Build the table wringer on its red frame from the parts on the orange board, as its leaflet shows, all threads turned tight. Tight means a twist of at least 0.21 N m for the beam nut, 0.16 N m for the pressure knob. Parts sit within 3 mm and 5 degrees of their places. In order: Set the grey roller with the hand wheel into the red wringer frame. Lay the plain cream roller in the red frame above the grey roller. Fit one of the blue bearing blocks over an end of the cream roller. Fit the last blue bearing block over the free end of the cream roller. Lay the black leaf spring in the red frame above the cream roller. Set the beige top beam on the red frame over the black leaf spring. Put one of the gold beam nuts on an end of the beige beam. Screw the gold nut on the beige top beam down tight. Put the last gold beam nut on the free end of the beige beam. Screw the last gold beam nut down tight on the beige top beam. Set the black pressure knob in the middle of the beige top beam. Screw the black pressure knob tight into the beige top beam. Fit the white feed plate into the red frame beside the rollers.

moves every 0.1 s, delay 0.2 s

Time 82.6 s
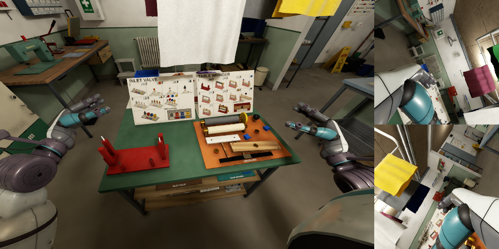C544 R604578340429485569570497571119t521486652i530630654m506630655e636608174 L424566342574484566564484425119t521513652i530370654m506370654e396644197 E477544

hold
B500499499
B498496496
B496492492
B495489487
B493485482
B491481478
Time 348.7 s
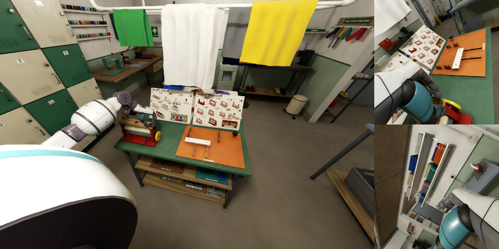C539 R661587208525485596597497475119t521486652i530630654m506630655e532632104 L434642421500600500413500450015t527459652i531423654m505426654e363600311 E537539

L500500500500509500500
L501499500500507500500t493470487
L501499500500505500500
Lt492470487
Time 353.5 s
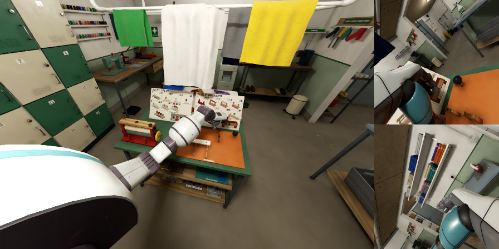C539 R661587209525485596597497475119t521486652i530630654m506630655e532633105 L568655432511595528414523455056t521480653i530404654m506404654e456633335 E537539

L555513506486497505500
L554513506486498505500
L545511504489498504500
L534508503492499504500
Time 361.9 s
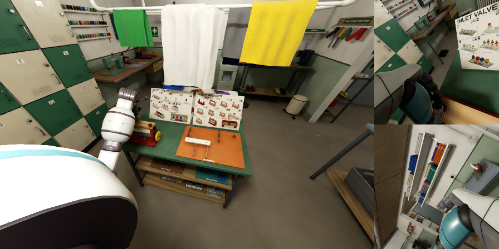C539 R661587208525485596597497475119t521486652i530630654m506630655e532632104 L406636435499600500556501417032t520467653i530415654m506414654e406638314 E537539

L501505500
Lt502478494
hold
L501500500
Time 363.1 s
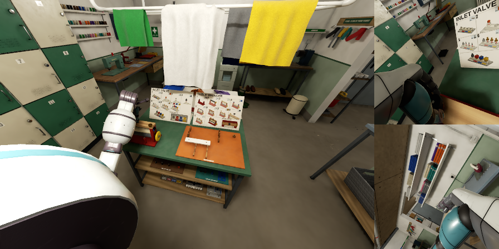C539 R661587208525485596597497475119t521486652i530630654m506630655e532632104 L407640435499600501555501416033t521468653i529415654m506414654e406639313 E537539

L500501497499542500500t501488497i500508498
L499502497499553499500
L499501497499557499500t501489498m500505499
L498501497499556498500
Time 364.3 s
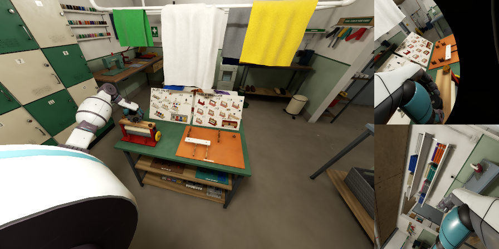C539 R661587209525485596597497475119t521486652i530630654m506630655e532632104 L405640434499600501401499483034t520468653i529415654m505413654e380610324 E537539

L501500499499462500500t500501500i500499500m500499500
L502500500500450500500t500503500i500497500m500497500e501539462
L502500501501445500500i500496500
L502500502502444500500e512538467
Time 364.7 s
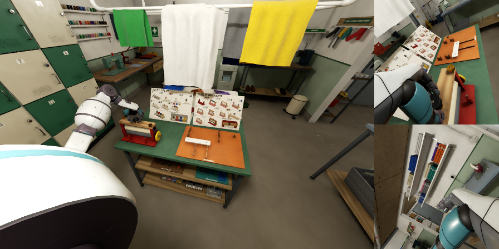C539 R661587208525485596597497475119t521486652i530630654m506630655e532632104 L406640433499600499411498454038t520469653i530412654m505410655e380613321 E537539

L501499502502445501500t500502500i500499500
L501500502502446501500t501503500i500501500m500501500e523529485
L501499502502445501500
L502500503502443501500t501499500i500499500
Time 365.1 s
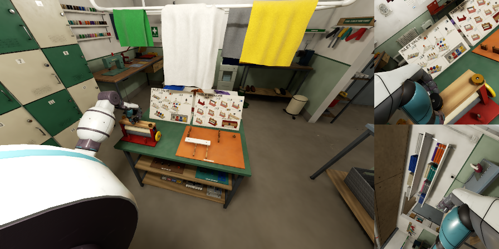C539 R661587209525485596597497475119t521486652i530630654m506630655e532633105 L406641434499600499479499402044t520473653i530409654m505409655e387630307 E537539

L501499503501443501500t500495500m500504500
L501499503501444502500m500505500
L500498502501452502500t500496500m500505500
L501499501500464502500t500499500i500502500m501500500
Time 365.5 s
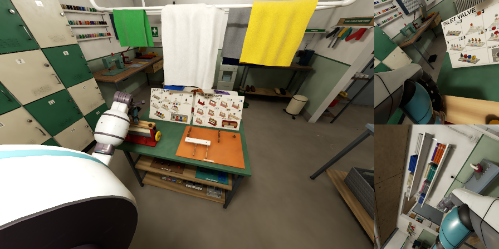C539 R661587209525485596597497475119t521486652i530630654m506630655e532633105 L406640435501600500556500417040t521470653i530408654m505412655e402637312 E537539

L500499501500488502500t501489498i500508499m501502499
L500500500500512502500t503478494i500515497m501506497
L498500499499534501500t503471491i500518496m500510496
L498499499499548500500t502474492i500515496m500509497
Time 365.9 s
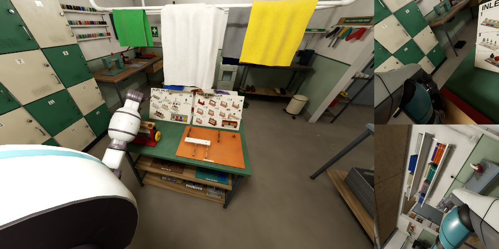C539 R661587208525485596597497475119t521486652i530630654m506630655e531633104 L406640435499600500576501435036t521469653i530412654m506413654e409638317 E537539

L498498499500555500500i500516496m500510497
L498498499501557499500t501476493i499515497
L498498499500557499500t501478494i499514497m500509498
L498498499500555498500t500480494i499512497m501508498
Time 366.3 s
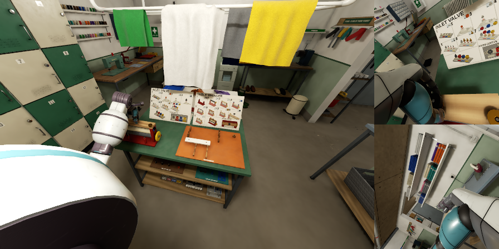C539 R661587208524485596597497475119t521486652i530630654m506630655e532632104 L407641435497600499518499402033t522467653i530413654m506414654e396636309 E537539

L498498500500554498500t500481495i500512497
L498498500500554498500t500483496i500510498m501507498e483468522
L499498500499555498500t500484496
L499498500499556499500t500485496i500509498m500506498
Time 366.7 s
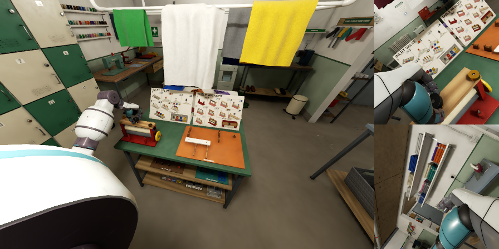C539 R661587208524485596597497475119t521486652i530630654m506630655e532632104 L406641434497600500442498418033t522467653i530413654m506414654e382625309 E537539

L499497500499550499500t500493498i500504499m500503499
L499497500499539499500t501500500i500499500m501500500
L499497500499518499500m500499500
L500497500500496500500t501500500i500499500
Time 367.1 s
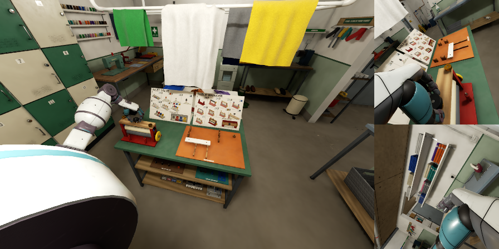C539 R661587208525485596597497475119t521486652i530630654m506630655e532632104 L406641434498600501402498479035t521468653i530413654m506414654e379609323 E537539

L501499499500477500500i500499500m500499500e498520482
L501500499500465500500t500500499i500498500m500498500
L501501499500463499500t500502500i500497500m500497500
L500500500501470500500i500499500m500497500
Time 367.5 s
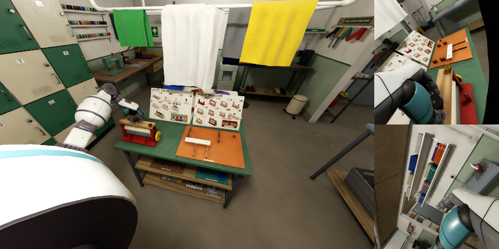C539 R661587208525485596597497475119t521486652i530630654m506630655e532632104 L406640434498600500408498461038t522470653i530411654m506412654e379611321 E537539

L500500501501481500500i500501500m500499500
Lt500503500
L500500500i500501500
Li500499500
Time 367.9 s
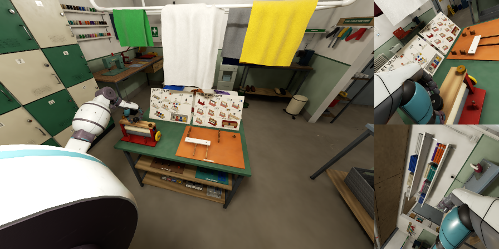C539 R661587208525485596597497475119t521486652i530630654m506630655e532632104 L406640434499600500423499436042t522472653i530410654m506409654e378617315 E537539

hold
L500500500500493500500t500501500
L501500500500483500500
L501501500500471500500
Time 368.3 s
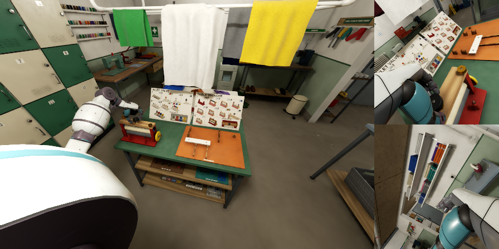C539 R661587208525485596597497475119t521486652i530630654m506630655e532632104 L406640434499600500425499433044t522474653i530410654m506410654e378618314 E537539

L501500501501459500500e511524481
L501500501501452500500
L502500501501450501500e523526491
L502500501501449501500
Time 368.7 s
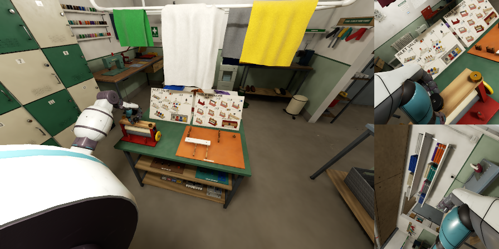C539 R661587209525485596597497475119t521486652i530630654m506630655e532633105 L406641435500600499470499405045t522474653i530410654m506410654e383627307 E537539

L502500501501449501500i500498500
L501499502501449501500t500497500i500502500m500504500
L500500502500449502500t500496500i500503500m500505500
L500500502500455502500t500496500m500505500
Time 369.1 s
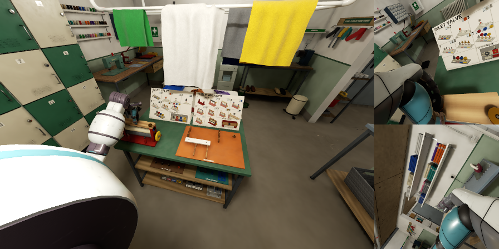C539 R661587209525485596597497475119t521486652i530630654m506630655e532633105 L406640435501600500541500409044t522474653i530409654m506410654e395635309 E537539

L501500502500466502500t500497500i500503500m500503500
L501500500499486502500t500501500i500503500
L500500499499509502500t500502500i500503501m500501500
L499500499499530501500t500501500i500499500
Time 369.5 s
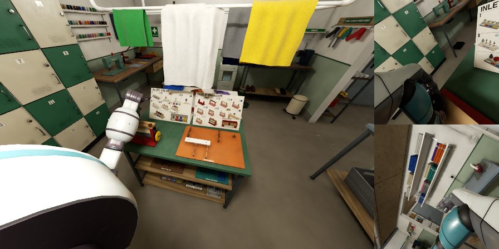C539 R661587208525485596597497475119t521486652i530630654m506630655e532633104 L406640435500600501578501438037t522471653i530413654m506414655e405637316 E537539

L499500498499546500500t501487498i499506499m500505499
L500499498499555500500t502475494i499514496m500508497
L500499498500557499500t502472492i499517495m500509496
L500499499500556498500t501478494i500516496m501508497
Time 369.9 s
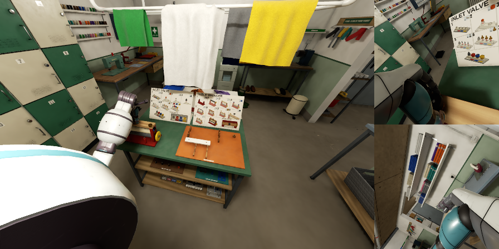C539 R661587208524485596597497475119t521486652i530630654m506630655e532632104 L406641435497600499531500405033t522468653i530413654m505416654e393634309 E537539

L499498499500556498500t501480495m501509498
L499497499500555498500t501483496i500513497m501508498
L499497499500554498500t501484496i500512497
L500497499499554498500t501488497i499509498m501506498e491467529
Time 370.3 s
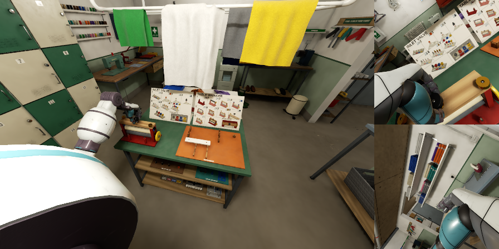C539 R661587208524485596597497475119t521486652i530630654m506630655e532632104 L406641434497600500454498411032t522467653i530414654m505416655e380623308 E537539

L500497499499555498500t501489498i500508499
L499497499499551498500t500493499i500505499m500503499
L499497499499541499500t501498500i500501500m500501500
L499497498499523499500t501499500i500499500m500499500
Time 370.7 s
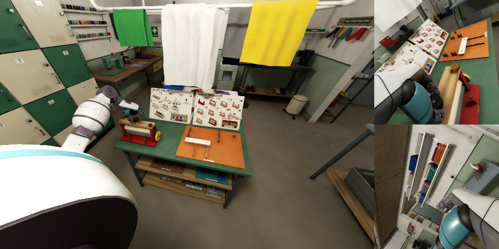C539 R661587208525485596597497475119t521486652i530630654m506630655e532632104 L406641434498600501408498460033t521468653i530414654m506416654e377613317 E537539

L500497498499499500500t501500500i500499500
L501499499499476500500i500499500m500499500
L501500499500459500500t500500499i500498500m500499500
L501500499501449500500t500503499i500496499m500497499e497537460
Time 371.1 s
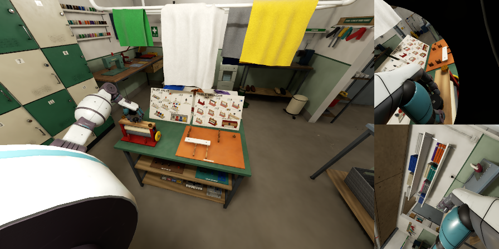C539 R661587208525485596597497475119t521486652i530630654m506630655e532632104 L405640434499600500402499480036t521470653i530413655m505414655e378605326 E537539

L501500500501447500500m500497499
L501500501502447500500i500498500m500498499
L500501501502447500500i500500501m500498500e512531476
L501500501502447500500t500501501i500501501
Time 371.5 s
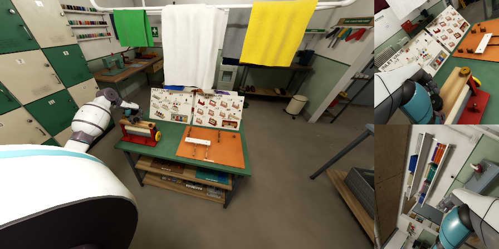C539 R661587209525485596597497475119t521486652i530630654m506630655e532632104 L406641434499600499445498416043t521473652i530409654m505411654e377620310 E537539

L501499501502446501500t500501501
L501499502502444501500m500501500e532522506
L501500502501443501500t500497500i499504500m500504500
L501500502501443502500t500495500i499506500m500505500
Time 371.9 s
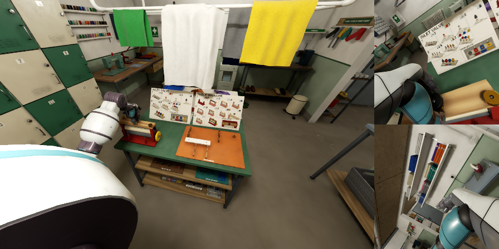C539 R661587209525485596597497475119t521486652i530630654m506630655e532632104 L406641434500600499509499400044t521474653i530410655m505410654e383628306 E537539

L500498502501451503500
L500499501501463502500t500499500i500502500m501500500
L499499500501487502500t501493498i500505498m501501499
L499499499500512502500t502486496i500510497m500503498
